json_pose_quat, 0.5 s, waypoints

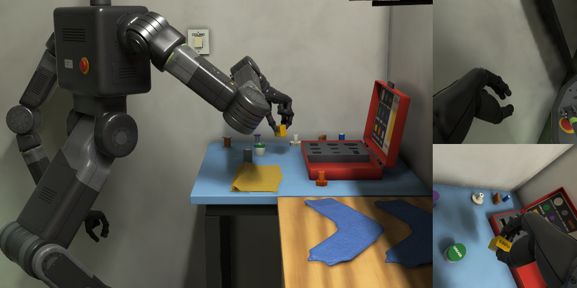R 469 -250 901, 7 -14 -99, 99 -12 9, 19, tips 15 30 124, 24 64 125, 6 64 125, -10 43 56, -22 42 51. L 72 254 488, 28 5 -96, -95 -16 -28, 16, tips 15 -31 124, 23 -62 125, 7 -63 125, -10 -40 66, -21 -39 59. Base. Camera -880 -1613 1274, 61 76 -22, 78 -63 -2
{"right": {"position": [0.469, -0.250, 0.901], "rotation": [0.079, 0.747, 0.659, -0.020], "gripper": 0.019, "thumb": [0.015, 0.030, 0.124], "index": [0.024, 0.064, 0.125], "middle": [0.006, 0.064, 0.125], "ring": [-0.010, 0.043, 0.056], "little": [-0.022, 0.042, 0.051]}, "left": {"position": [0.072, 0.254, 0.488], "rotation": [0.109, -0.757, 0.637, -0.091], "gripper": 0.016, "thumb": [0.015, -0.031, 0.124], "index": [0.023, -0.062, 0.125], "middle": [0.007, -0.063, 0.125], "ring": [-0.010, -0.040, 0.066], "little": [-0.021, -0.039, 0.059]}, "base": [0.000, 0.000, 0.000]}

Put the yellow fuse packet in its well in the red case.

{"right": {"position": [0.570, -0.281, 0.897], "rotation": [0.119, 0.894, 0.431, -0.026], "gripper": 0.005, "thumb": [0.015, 0.041, 0.121], "index": [0.023, 0.060, 0.124], "middle": [0.006, 0.059, 0.123], "ring": [-0.011, 0.042, 0.057]}, "left": {"gripper": 0.017, "thumb": [0.015, -0.031, 0.125], "middle": [0.006, -0.063, 0.126], "ring": [-0.010, -0.040, 0.065], "little": [-0.022, -0.039, 0.060]}}
